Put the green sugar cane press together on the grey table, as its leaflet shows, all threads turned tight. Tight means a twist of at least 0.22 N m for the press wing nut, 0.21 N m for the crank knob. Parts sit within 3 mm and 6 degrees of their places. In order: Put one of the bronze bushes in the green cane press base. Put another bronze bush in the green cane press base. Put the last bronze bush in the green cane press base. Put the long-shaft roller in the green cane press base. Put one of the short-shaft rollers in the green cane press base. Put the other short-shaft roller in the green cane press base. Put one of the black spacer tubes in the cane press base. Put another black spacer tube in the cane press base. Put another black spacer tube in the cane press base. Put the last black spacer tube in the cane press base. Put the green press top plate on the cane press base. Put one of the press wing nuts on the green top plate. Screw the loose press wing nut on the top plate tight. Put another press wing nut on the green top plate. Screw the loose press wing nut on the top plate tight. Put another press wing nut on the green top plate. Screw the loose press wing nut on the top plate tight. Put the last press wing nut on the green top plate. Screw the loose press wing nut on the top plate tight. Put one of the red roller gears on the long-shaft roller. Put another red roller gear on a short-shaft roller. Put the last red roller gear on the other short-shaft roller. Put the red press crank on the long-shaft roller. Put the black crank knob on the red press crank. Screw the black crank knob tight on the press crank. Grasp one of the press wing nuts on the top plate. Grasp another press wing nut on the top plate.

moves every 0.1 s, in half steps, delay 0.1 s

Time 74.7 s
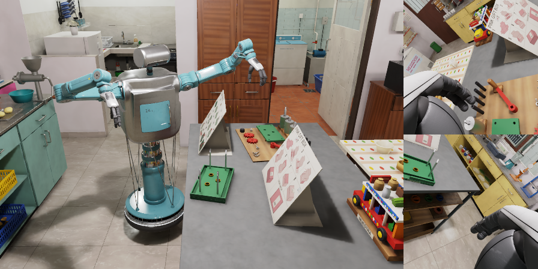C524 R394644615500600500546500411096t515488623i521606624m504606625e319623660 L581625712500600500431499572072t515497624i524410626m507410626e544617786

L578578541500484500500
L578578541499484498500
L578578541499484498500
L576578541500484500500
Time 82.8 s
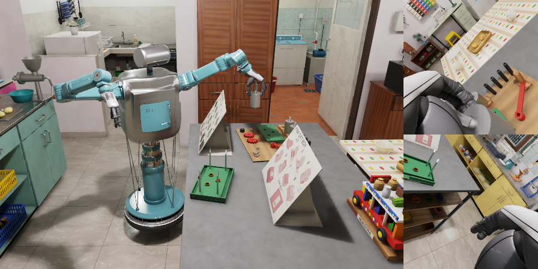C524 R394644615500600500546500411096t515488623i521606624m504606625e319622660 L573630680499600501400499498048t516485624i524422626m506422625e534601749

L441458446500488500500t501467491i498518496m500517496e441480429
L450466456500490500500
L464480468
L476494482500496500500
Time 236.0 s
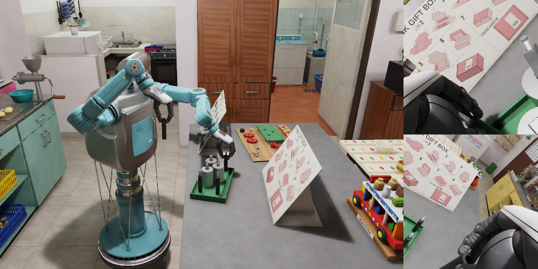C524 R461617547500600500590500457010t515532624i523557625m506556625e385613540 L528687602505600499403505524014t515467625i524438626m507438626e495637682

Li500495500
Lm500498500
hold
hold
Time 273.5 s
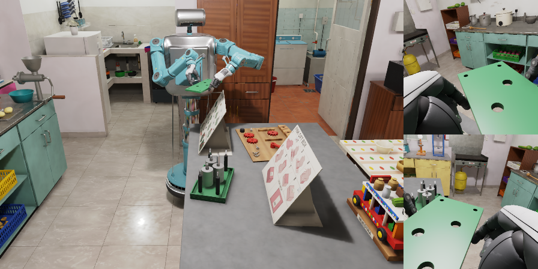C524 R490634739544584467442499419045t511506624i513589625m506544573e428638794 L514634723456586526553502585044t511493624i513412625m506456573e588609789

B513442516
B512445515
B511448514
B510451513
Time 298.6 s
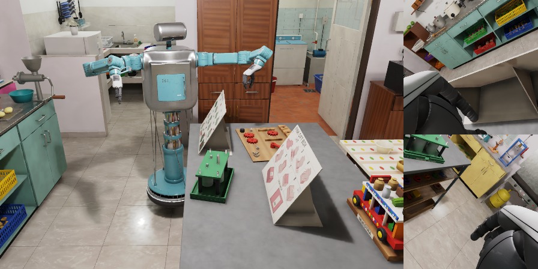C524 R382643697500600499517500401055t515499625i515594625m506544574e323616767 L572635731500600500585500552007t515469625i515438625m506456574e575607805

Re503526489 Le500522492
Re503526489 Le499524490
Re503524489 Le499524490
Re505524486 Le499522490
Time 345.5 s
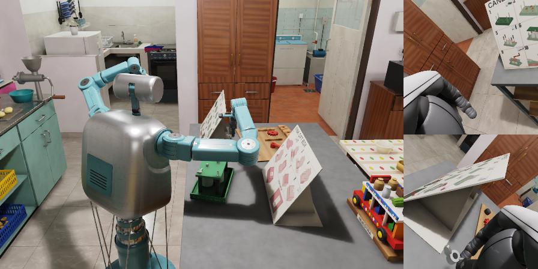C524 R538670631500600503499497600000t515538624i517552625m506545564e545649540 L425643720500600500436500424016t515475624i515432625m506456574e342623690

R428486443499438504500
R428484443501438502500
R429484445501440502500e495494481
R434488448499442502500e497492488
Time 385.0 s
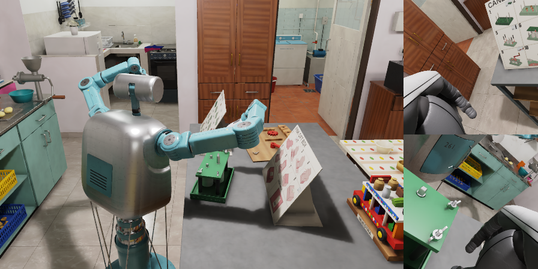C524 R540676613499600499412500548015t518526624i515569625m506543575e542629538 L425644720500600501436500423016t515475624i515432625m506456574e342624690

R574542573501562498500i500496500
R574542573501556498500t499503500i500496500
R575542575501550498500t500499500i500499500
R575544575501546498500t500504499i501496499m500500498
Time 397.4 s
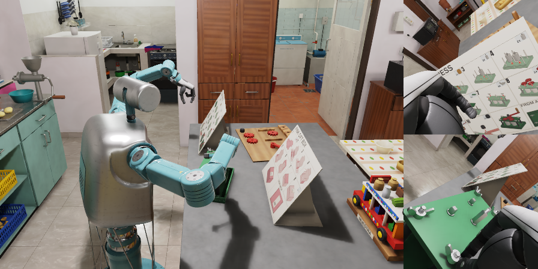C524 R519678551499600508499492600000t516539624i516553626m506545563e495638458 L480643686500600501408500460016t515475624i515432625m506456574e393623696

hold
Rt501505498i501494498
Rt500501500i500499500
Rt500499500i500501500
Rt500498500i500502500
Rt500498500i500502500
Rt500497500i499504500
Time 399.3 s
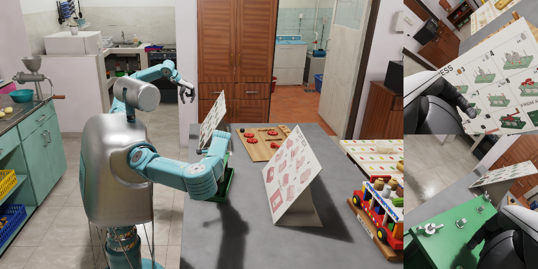C524 R512678555500600501499499600024t515519624i515575625m507543574e496633461 L480643686500600501408500460016t515475624i515432625m506456574e393623696

R507502540498500501500
R526500532
R536500519t500504499
R542500501
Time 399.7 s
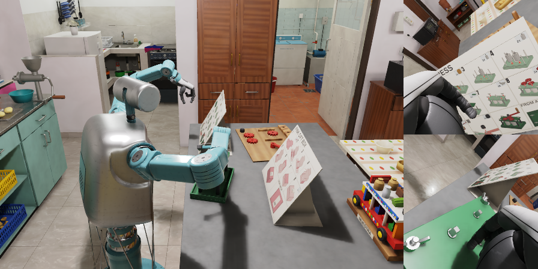C524 R514678563499600499499501600027t517517625i515575625m507543574e502628468 L480643686500600501408500460016t515475624i515432625m506456574e393623696

R538500481t497504499
R525502464t495502500
R509502456
R488502458t495497501
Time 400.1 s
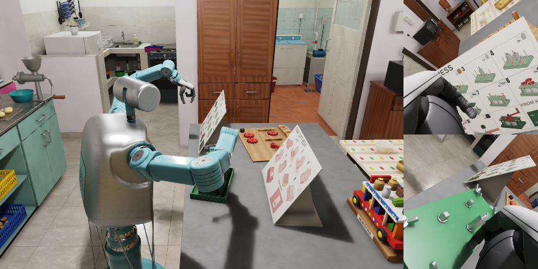C524 R520678558500600500499500600019t516524623i515575625m507543574e502630467 L480644687500600500408500460016t515475624i515432625m506456574e393623696

R471502471t497495501e475514470
R459502486t499494501e480502479
R458500505t501495501e492494494
R467500524t504496500
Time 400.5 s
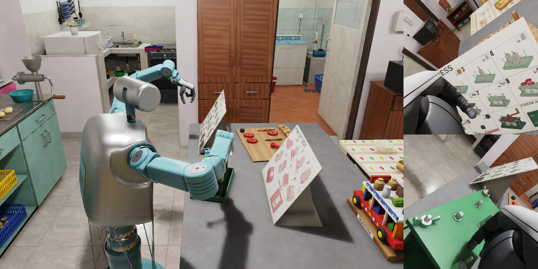C524 R514678553500600500499500600024t510520624i515574625m507543574e497633461 L480643686500600500408500460016t515475624i515432625m506456574e393623696

R481500536t505498500
R500500544t506501500
R517500539t505504500
R534500526t504507500
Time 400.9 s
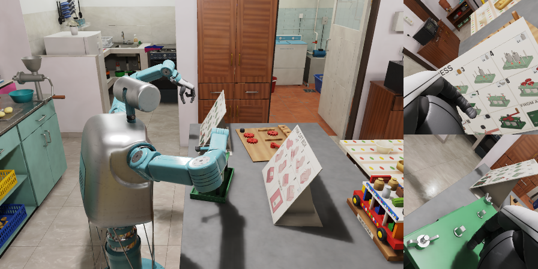C524 R512679561500600500499500600031t515513625i515574625m507543574e500629466 L480643686500600501408500460016t515475624i515432625m506456574e393623696

R541500507t501508499
R542502486t498508499
R533500470
R516502460t494502500
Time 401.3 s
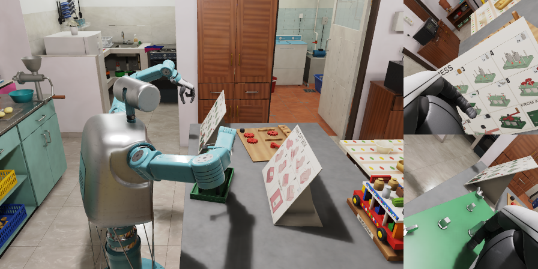C524 R519679561499600500499500600022t521522624i515574625m507543574e503629469 L480643687500600501408500460016t515475624i515432625m506456574e393623696

R497502457t493499500
R479502462t493496501
R466504476t495492501
R457504495t498490501
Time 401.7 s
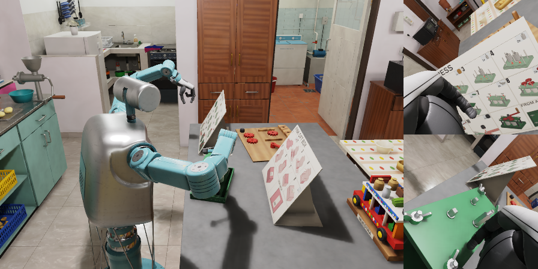C524 R518678554500600500499500600017t512526623i515574625m507543574e499633463 L480644687500600500408500460016t515475624i515432625m506456574e393623696

R461502515t502492501e498486501
R471500531t504495501e512474520
R488500539t506499501
R509500541t506502500
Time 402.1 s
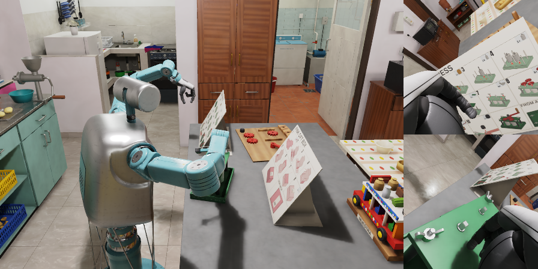C524 R511679558500600500499500600030t511513625i515574625m507543574e498631463 L480643686500600501408500460016t515475624i515432625m506456574e393623696

R527500532t505505500
R539500514t503508499
R542500495t499509499
R537502477t495507499
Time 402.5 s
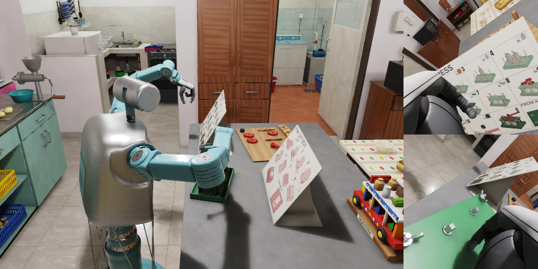C524 R516679563499600500499500600028t522516625i515574625m507543574e503628469 L480643686500600501408500460016t515475624i515432625m506456574e393623696

R525502464t493504499
R507502457t491501500
R486502458t492497500
R469502469t493494501
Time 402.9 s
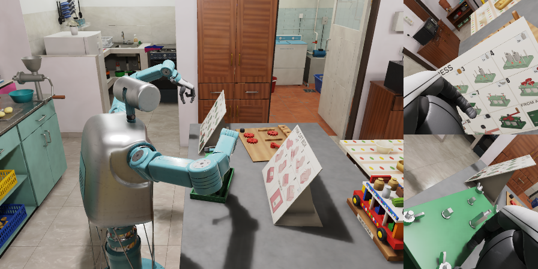C524 R520679556500600500499500600017t516527623i515574625m507543574e500632465 L480644687500600500408500460016t515475624i515432625m506456574e393623696

R459502488t497492501
R459502509t500492501
R468500527t503494501e510484514
R483500538t506498501e518470528
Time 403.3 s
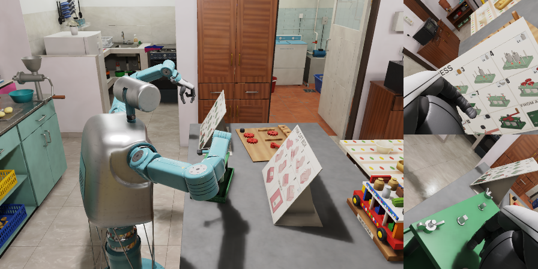C524 R512679555500600500499500600026t508517624i515574625m507543574e497634461 L480643686500600501408500460016t515475624i515432625m506456574e393623696

R503500541t507501501e525472537
R522500535t507505501
R536500523t504507500
R543500505t500509499
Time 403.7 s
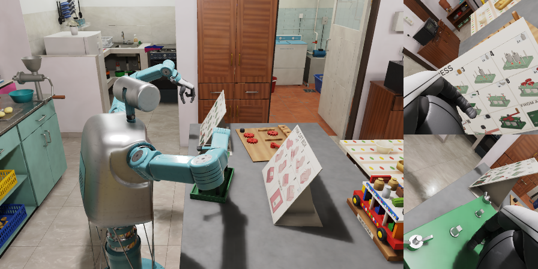C524 R513679562499600499499501600031t519513625i515574625m507543574e502629468 L480643686500600501408500460016t515475624i515432625m506456574e393623696

R544500486t495509499
R533502468t493506499
R514502459t492502500
R493502458t492498500
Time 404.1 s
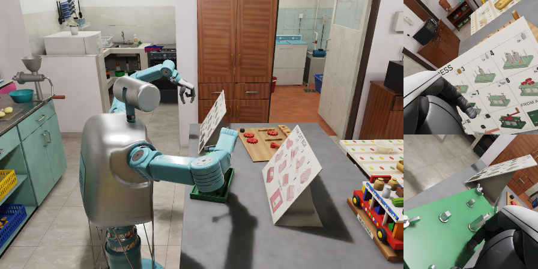C524 R520679559499600500499500600019t520525624i515574625m507543574e502631467 L480644687500600500408500460016t515475624i515432625m506456574e393623696

R476502467t493495500
R464502481t496492501
R459502501t500492501
R464500520t503493501
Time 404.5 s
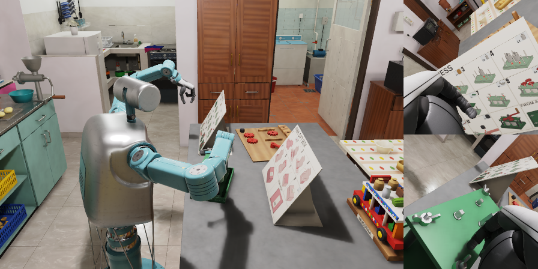C524 R515679553500600500499500600022t509522624i515574625m507543574e497634461 L480643686500600500408500460016t515475624i515432625m506456574e393623696

R477500536t505496501e517476522
R495500541t506499500e522468533
R507494533500490500500t505503500i500496500
R510480514500468500500t503504500i500490501
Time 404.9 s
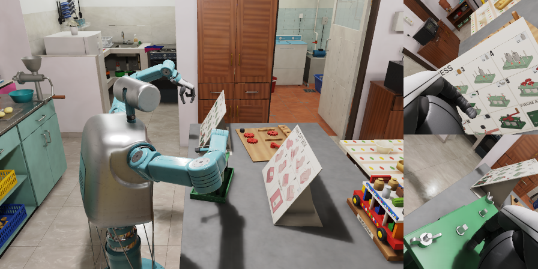C524 R511679560500600499498501600032t513512625i515574625m507543574e500630465 L480644686500600501408500460016t515475624i515432625m506456574e393623696

R509470495502442499500t500506499i500499500
R510472485502412499500t498510499i501498499m500501498e533514537
R511482480500394500500t498513498i501495498m500500497e544514554
R509494479501388502500t500511499i501492499m500500497e546506568
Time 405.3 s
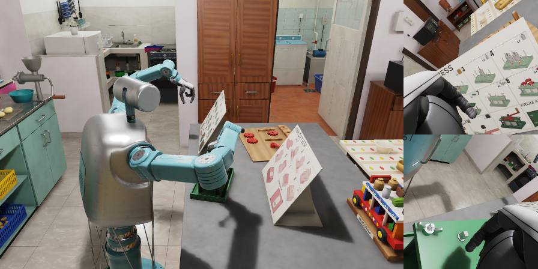C524 R513674559500600499450501587023t516519624i516570625m507544573e505630471 L480643686500600501408500460016t515475624i515432625m506456574e393623696

R509500479501386502500t500509499i500493499m500500497e543500573
R509500479501386502500t499499501i499501501m500500503e536496577
R509500479500386500500t499500501i499501501e532494578
R506500478500386500500t499501501e525492574
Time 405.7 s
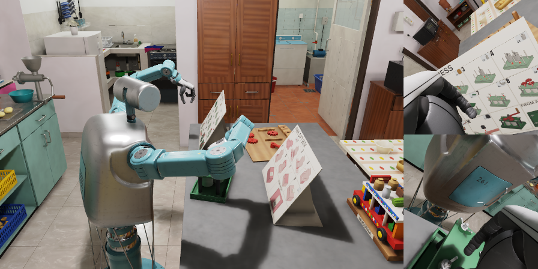C524 R515674554500600500402500521012t515527624i516564625m507543572e514631486 L480643686500600501408500460016t515475624i515432625m506456574e393623696

R507500481500408500500t500503500e515490554
R504498491500452500500i500498500
Rt501506499i501494499m500500498
Rt500499500i500501500m499500500
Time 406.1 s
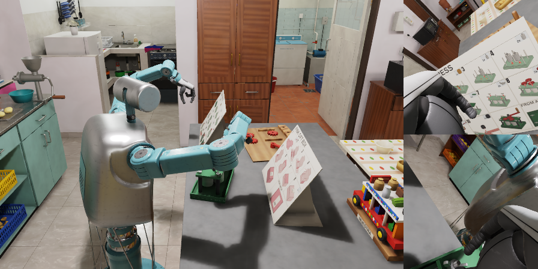C524 R516674551500600500405500469010t515528624i515564625m507543574e517629496 L480643686500600501408500460016t515475624i515432625m506456574e393623696

Rt500503499i500497499m500500499
R500504500500504500500t499499501i499503501m500500501
R502508499500514500500t500500501
R502512499500522500500
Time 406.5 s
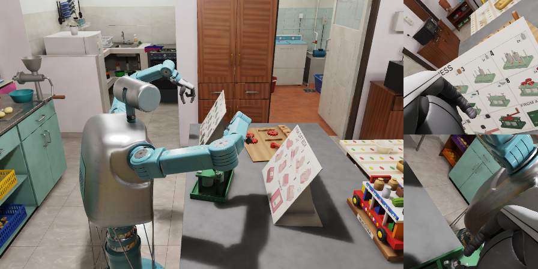C524 R516675551500600500404500472008t515530624i515563625m507543574e517630496 L480643686500600501408500460016t515475624i515432625m506456574e393623696

R500514500500524500500
R499514498500524500500
R500512500500522500500
R500510500500528500500
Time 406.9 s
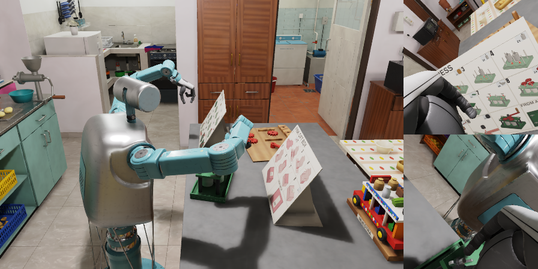C524 R516677551500600500401500489009t515530625i515564626m507543574e516631493 L480643686500600500408500460016t515475624i515432625m506456574e393623696

R500506500500540500500e490500472
R500502500500548500500
R500498500500550500500
R500500500501550502500
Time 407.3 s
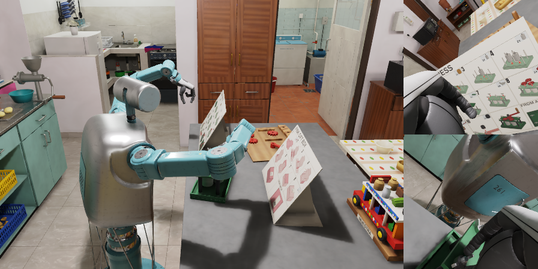C524 R516679551500600500402500519009t515530625i515564626m507543574e514632487 L480643686500600500408500460016t515475624i515432625m506456574e393623696

R500500500501550502500e480502458
R500500500500550500500
R500500500499552498500i500499499
R500500500500552500500
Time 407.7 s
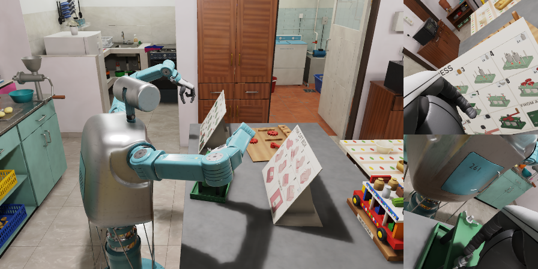C524 R516678551500600499416500554010t513529625i515564626m507543574e510633478 L480643686500600501408500460016t515475624i515432625m506456574e393623696

R502500499502550499500t504502499
R502498501502550499500e470502460
R501498502500552500500t506502500i499498500
R502498501500552500500i499500500
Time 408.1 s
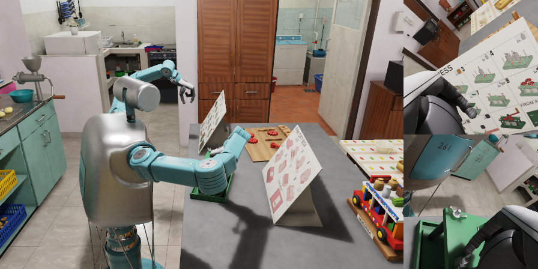C524 R516679551500600500442500581010t511529624i516565625m507543574e505634470 L480643686500600500408500460016t515475624i515432625m506456574e393623696

R502498499500552500500t505506499i500497499m500500499
R502500499500546500500t505511498i500492498m500500497
R502500501502534499500t506510498
R504498501502524499500m500500497
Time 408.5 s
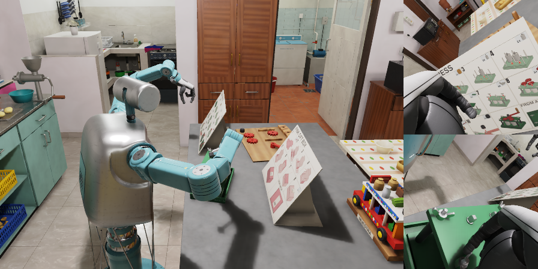C524 R515679551499600500472500596009t507530624i517563625m507543572e500636463 L480643686500600501408500460016t515475624i515432625m506456574e393623696

R506498500500520500500t509508499i499494498m500500497
R506498500499520498500t509507500i499496499m500500497
R506498500499520498500t509505500i499497499m500500497
R506498500500520500500t509505500i498498500
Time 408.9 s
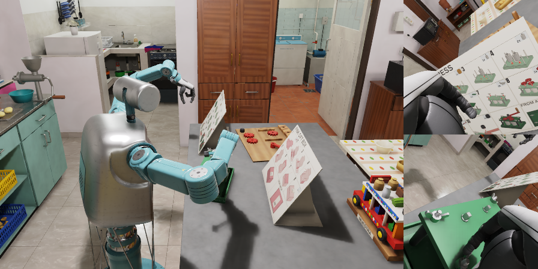C524 R515678551499600500486500599009t506529624i517563625m507543569e498637461 L480643686500600501408500460016t515475624i515432625m506456574e393623696

R506500500500520500500t509503500
R506500500499520498500i498499499m500500501
R502500499500498500500t510503500i498499499m500500503
R502500499
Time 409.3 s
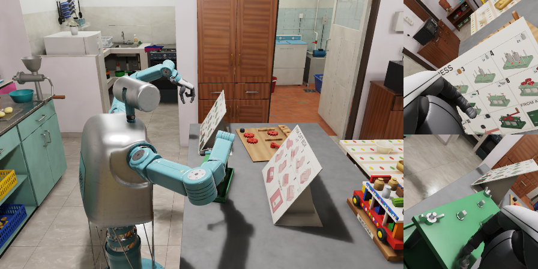C524 R515678551499600500496500600010t505528624i517563625m507543568e496637460 L480643686500600501408500460016t515475624i515432625m506456574e393623696

hold
Rm500500502
hold
Ri499499500
R502500499500480500500t510502500i499500500
R502498499500456500500t510499500i499503500m500500502
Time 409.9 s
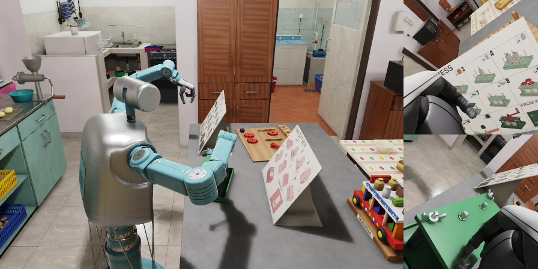C524 R515679551499600500492499600010t506528624i517563625m507543572e497637460 L480643686500600501408500460016t515475624i515432625m506456574e393623696

R502486499500462500500t508497501i498504500
R502470501t506497501i498504500m500500502
R517454502500506500500t505498500i499504500
R539450500498520501500t502499500i500502500
